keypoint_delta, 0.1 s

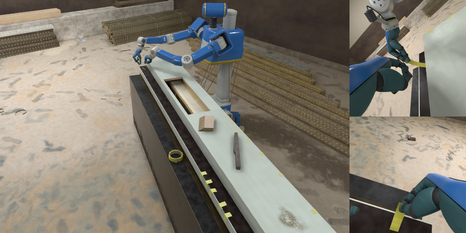R -352 1034 2591, 35 88 -31, -94 33 -13, 0, tips 16 39 124, 18 51 126, 6 45 63. L -254 1011 2471, -10 99 10, 70 14 -70, 0, tips 33 -78 94, 29 -110 121, 5 -40 64. Base. Camera 1786, 0 54 84, 100 0 0

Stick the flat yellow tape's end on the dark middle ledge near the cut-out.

R480518493499500500499500500t502511497i501489495m500500500 L488530511499500502499499502t500500500i500500500m501500500 B500500500
